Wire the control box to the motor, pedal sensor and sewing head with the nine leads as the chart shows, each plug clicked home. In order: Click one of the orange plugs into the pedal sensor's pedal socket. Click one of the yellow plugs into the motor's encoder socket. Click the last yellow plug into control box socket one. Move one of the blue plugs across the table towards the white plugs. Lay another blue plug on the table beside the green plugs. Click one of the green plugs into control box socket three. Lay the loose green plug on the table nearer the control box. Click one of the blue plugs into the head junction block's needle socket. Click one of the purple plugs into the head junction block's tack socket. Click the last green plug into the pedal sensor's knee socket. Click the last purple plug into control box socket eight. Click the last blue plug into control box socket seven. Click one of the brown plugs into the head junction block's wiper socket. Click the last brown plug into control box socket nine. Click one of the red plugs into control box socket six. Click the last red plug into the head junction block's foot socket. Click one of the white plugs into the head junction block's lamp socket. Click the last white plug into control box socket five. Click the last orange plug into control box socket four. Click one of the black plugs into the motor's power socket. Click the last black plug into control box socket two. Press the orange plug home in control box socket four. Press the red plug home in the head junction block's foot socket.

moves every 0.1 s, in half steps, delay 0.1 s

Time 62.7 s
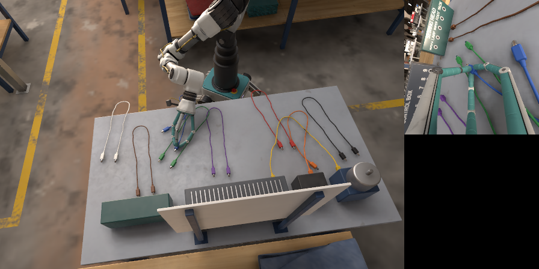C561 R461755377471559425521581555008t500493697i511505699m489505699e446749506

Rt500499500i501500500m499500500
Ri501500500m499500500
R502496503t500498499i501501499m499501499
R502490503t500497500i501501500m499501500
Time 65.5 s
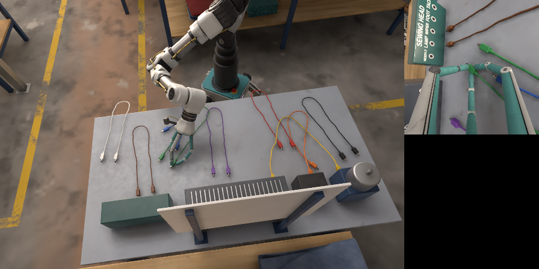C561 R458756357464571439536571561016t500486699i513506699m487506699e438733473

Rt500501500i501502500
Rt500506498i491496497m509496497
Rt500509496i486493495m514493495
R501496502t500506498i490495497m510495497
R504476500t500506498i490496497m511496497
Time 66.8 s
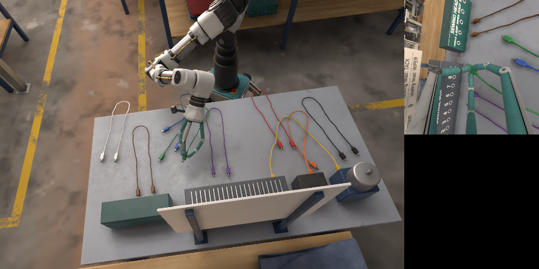C561 R476732354474568431526573563009t500492697i511505699m489505699e439726462

R631482486492470502500t500511496i475490489m524490489e521480448
R631488486494470501500t500511496i474490489m526490489e521480448
R632490487493470500500e523480449
R631494486493470500500e525480448
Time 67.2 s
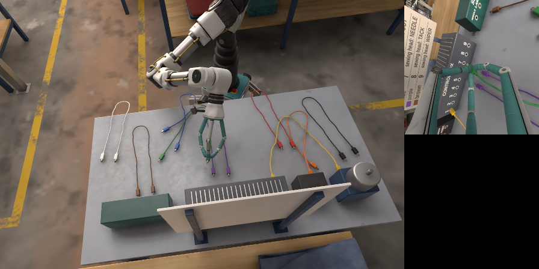C561 R499729351486565425513576563008t500493697i511505699m489505698e443722452

R631498486493470500500e526480450
R629508482494470501500i473491488e526476450
R623522476493470500500e526478457
R605546469494472501500t500510497m527491489
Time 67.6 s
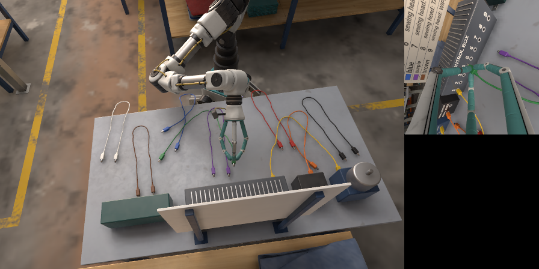C561 R523730347499562421502579562008t500494697i511505699m489505699e448718442

R582566461493476500500
R551572461496484500500
R525566467497490499500
R509540481
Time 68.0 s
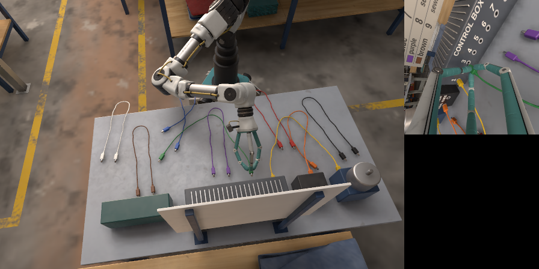C561 R537741340508559420494581559008t500494697i511505699m489505699e452716437

Rt500509497i472492488m527491488
R500502500
hold
Rt500508497i473492488m527493489
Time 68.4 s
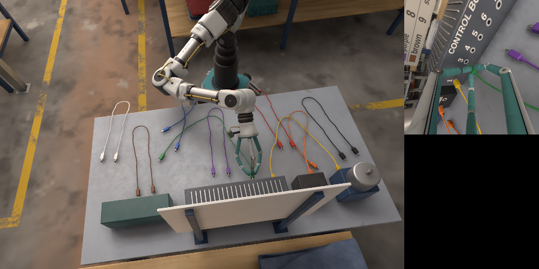C561 R538745338510559420493581558008t500494697i510506699m489505699e452717437

hold
hold
R498496504t500507498
hold
hold
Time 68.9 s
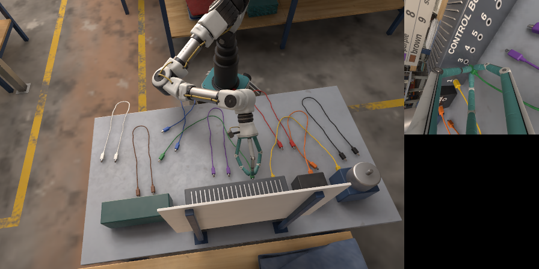C561 R538745338510559420493581558008t500494697i511506699m489506699e452717437

Ri472493488
R499496503
Rt500506498m528493488
hold
